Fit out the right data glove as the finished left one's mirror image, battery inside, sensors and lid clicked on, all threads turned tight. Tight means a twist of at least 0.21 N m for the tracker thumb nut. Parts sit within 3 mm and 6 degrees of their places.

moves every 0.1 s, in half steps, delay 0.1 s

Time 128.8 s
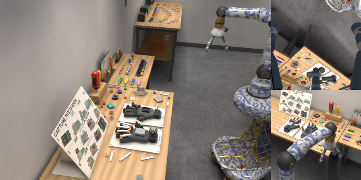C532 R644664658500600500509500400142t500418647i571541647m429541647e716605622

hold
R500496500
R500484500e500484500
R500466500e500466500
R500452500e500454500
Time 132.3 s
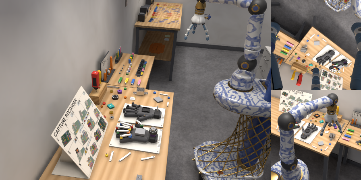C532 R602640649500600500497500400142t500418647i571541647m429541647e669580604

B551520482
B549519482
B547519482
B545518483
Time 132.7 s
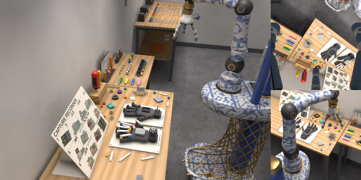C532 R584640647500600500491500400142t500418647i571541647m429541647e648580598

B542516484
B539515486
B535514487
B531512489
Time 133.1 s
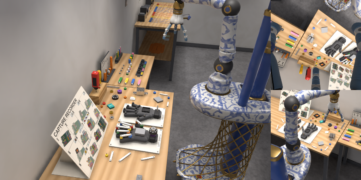C532 R568640646500600500487500401142t500418647i571541647m429541647e630580594

B526510491
B521508492
B516507494
B510505496
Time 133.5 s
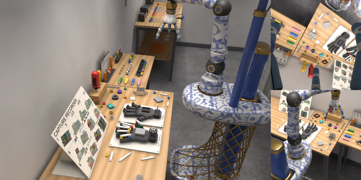C532 R558640645500600500484500401142t500418647i571541647m429541647e618580592

B505502498
hold
hold
hold
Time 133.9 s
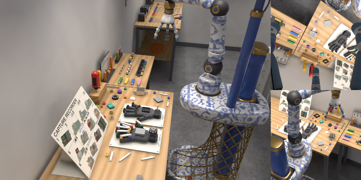C532 R555640645500600500483500401142t500418647i571541647m429541647e615580591

hold
hold
R486516492500496500500t500501500i499500500m501500500
R467534481500492500500t500507500i494497500m506497500
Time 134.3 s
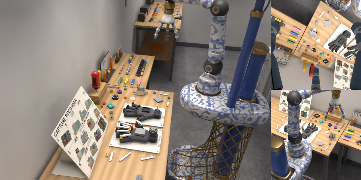C532 R555640645500600500483500401142t500418647i571541647m429541647e615580591

R449554469500488500500t500512500i490494500m510494500
R437568464500484500500t500511500i491494500m509494500
R429578460500482500500t500509499i491495499m509495499
R425580458500482502500t500506500i491495500m509495500
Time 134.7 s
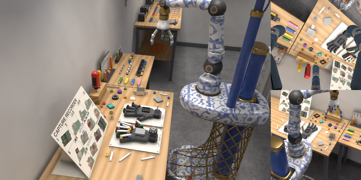C532 R546650640501600500491500400126t500429647i561535647m439535647e611581594

R425580456500482502500t500505500i490495500m510495500
R427580456500480502500t500505500i490494500m510494500
R425580458500480502500t500507500i490494500m510494500
R425580458500482502500t500508500i490494500m510494500
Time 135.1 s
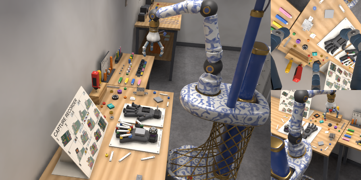C532 R531667631501600500505500400104t500437647i550529647m450529647e601583598

R425580458500482502500t500508500i490494500m510494500
R427580456500480502500t500508500i490494500m510494500
R427580456500480502500t500508500i490494500m510494500
R425580458500482502500t500508500i496497500m504497500
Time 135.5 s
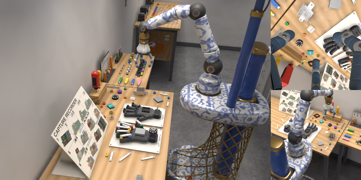C532 R515684622501600500518500402079t500446647i538522647m461522647e586589603

R425580458500482502500t500511500i496497500m505497500
R425580458500482502500t500512500
R425580458500480502500t500505499i492496498m508496498
R425580458500480502500t500520494i473485488m527485488
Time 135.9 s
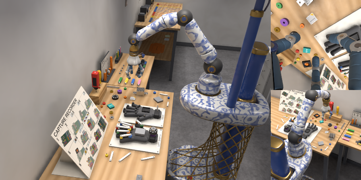C532 R500701613501600500531499405061t500459647i533518647m468518647e570600605

R425580458500480504500t500502500i498499500m502499500
R425580458500482504500t500500501i507504502m492504502
R425580460502482502500t500493503
R423580460502482502500
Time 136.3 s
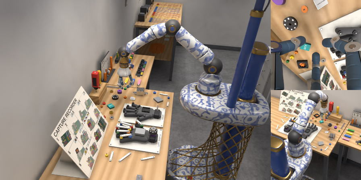C532 R485718604501600499544499410042t500467646i524514645m477513645e555615604

R425578460500482502500
R431572462500482504500
R447558471500486504500
R463540481500490502500
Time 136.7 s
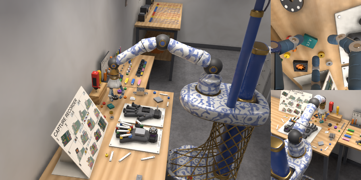C532 R470734595501600500555499417055t500464647i531518646m469517646e543637599

R480520491
R492506498
hold
hold
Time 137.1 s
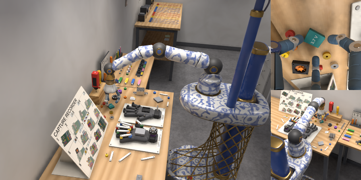C532 R465739593501600500559499419055t500464647i531518646m469518646e539646596

hold
R498510502500500502500
R496522504502502502500t500503500i498499501m502499501
R496530504t500505500i496498501m504498501
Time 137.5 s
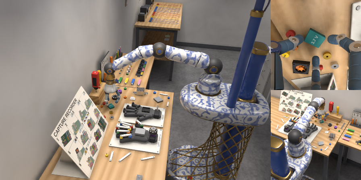C532 R464740593500600500559500419055t500464647i531518646m469518646e540646597

R498528502t500505500i496498500m504498500
R500520500t500505500i495497500m505497500
R500510500t500505500i495497500m505497500
R500506500t500505500i495497500m505498500
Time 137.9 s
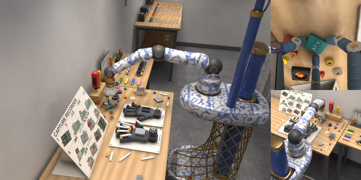C532 R464745594500600501558501419046t500469647i527516647m473515647e539650596

Rt500505500i495497500m505497500
Rt500503499i495498498m505498498
Rt500508497i489494495m511494495
Rt500512495i483491492m517491492
Rt500513495i483491492m517490492
R502498500
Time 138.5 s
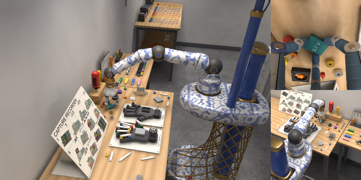C532 R464746594499600501558501419037t500474646i523513646m476513646e539651596

R508486498500498500500m517492493
R518474494500494500500t500504498i489496496m512497496
R536460487500486500500t500502499i488496495m513497495
R557452478500478500500t500502499i486496495m514496495
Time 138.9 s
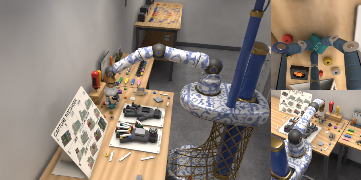C532 R465743593499600501560501420026t500483643i522508645m478508645e539646597

R575448472498472500500t500503499i485496494m514496494
R583446470498470498500
R587448470500468498500
R589454468500468498500
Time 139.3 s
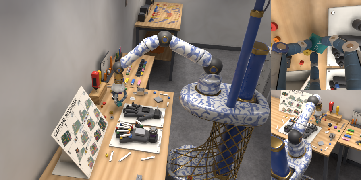C532 R480733588499600500573501432026t500483643i521508645m478508645e547626598

R593464465500466498500
R595474465500464498500
R597484463500464498500
R597492463500464498500
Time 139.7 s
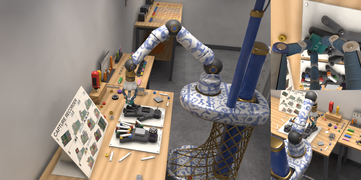C532 R499726581498600500587502452026t500483643i521508645m478508645e558610598

R593498465500466498500
R585502470500468498500
R565504474498476498500e524478485
R546504483498484498500e516486488
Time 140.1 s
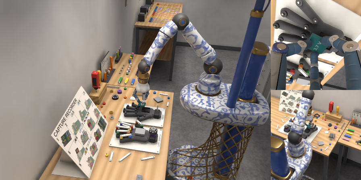C532 R518725574498600501597502474026t500483643i521508645m478508645e567601596

R524502491500492498500e506494496
hold
hold
hold
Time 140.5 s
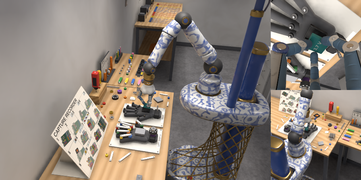C532 R524726572499600500598501482026t500483643i521508645m478508645e569599594

R498502502498500498500
R496506502498500496500
R494508502498500494500
R494510502496500494500
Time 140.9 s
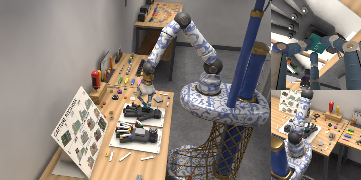C532 R524727572501600499598499482026t500483643i521508645m478508645e568600595

R496510502496500494500
R496510502496500496500
R496510502498500496500
R496512502498500496500
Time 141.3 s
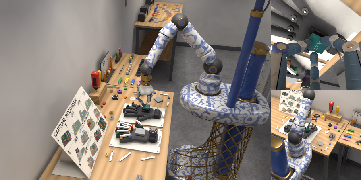C532 R523729572505600497598495482026t500483643i521508645m478508645e565603598

R498512502
R500512500
R502510500
R500510500
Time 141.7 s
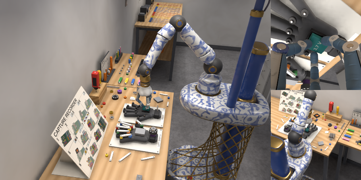C532 R522731573507600496598493482026t500483643i521508645m478508645e563605599

R500508500
hold
R502500500
hold
Ri486496494m514496494
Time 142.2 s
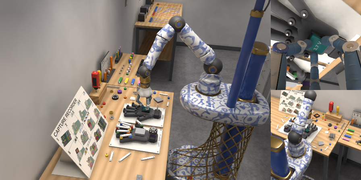C532 R522733573506600496598493482026t500483643i522508645m478508645e562606599

Rt500500499i489497495m511498495
Rt500493502i498502499m502503499
R500500500t500486503i506507501m494507501
Rt500485504i508509502m492509502
Rt500490502i508508502m492508502
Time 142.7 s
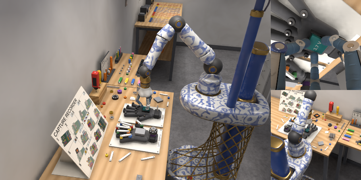C532 R522733573506600496598493482032t500476645i522509645m478510645e562606599

Rm496504501
hold
hold
R500496500
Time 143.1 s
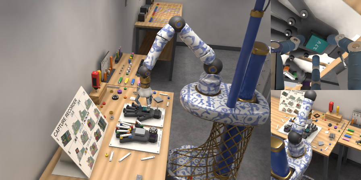C532 R522733573506600496598493482052t500466647i530517647m471517647e562606599

R500492500
R500476502
R502456508
R511460522502510500500t500494500i505503500m495503500
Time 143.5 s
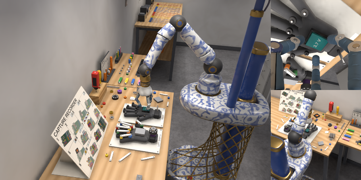C532 R522730573506600496598493482052t500466647i530517647m471517647e563605599

R519482535502520500500t500493500i506503500m493504500
R527504549502530500500m494503500
R534516561504534500500
R538520569504536500500
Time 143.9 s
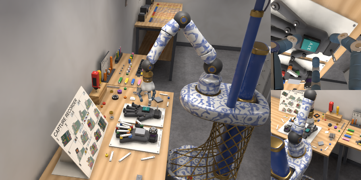C532 R527727581505600496594494467065t500460647i535520647m465520647e569600601

R540520569504538502500
R540522569504538502500
R540522569504536502500
R538522569504536502500
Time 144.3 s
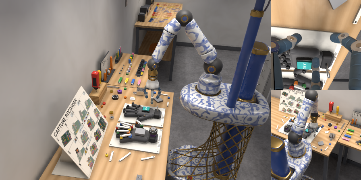C532 R535732595503600498582496443066t500459647i536520647m464520647e572598604

R538520569504538502500
R538520569504538502500
R538520567502536502500
R534518557502530502500
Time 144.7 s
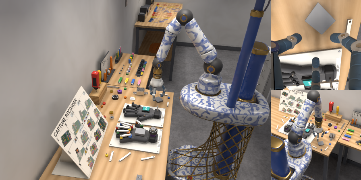C532 R542736610501600499564499423066t500459647i536520647m464520647e574599609

R525514545502524502500
R515508526502514500500
R506504512
R502500502
